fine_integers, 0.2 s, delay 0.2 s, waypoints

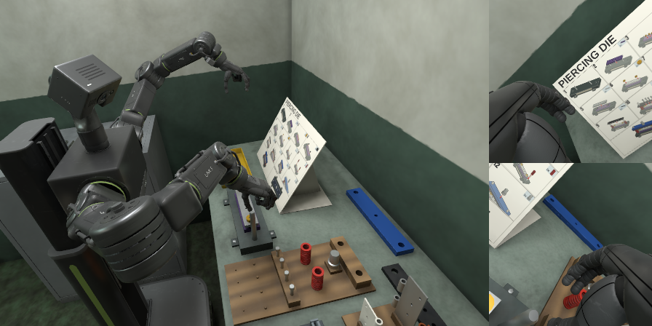R 459 -171 162, -1 -1 -100, 100 1 -1, 36, tips 13 16 105, 20 65 105, 5 64 105, -8 34 53, -18 33 48. L 499 329 335, 0 0 -100, -100 0 0, 65, tips 13 0 104, 20 -78 105, 5 -78 105, -8 -34 56, -18 -33 50. Base. Camera 357 -743 680, 11 83 -54, 98 -19 -9
45861,-17125,16211,22142,22256,-224,3612,1299,1576,10466,2033,6512,10522,519,6383,10509,-807,3413,5287,-1843,3289,4771,49931,32863,33452,22169,-22229,-3,6504,1264,-48,10437,2045,-7825,10524,502,-7800,10503,-847,-3374,5551,-1793,-3294,5004,0,0,0

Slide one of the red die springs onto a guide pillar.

53758,-23730,13211,22135,22247,-236,4111,1304,1234,10446,2031,6720,10496,516,6584,10493,-804,3399,5591,-1743,3289,4971,50038,32824,33415,22174,-22230,-24,6516,1281,-62,10352,2044,-7885,10515,506,-7794,10507,-856,-3356,5493,-1744,-3299,4928,0,-1,-1
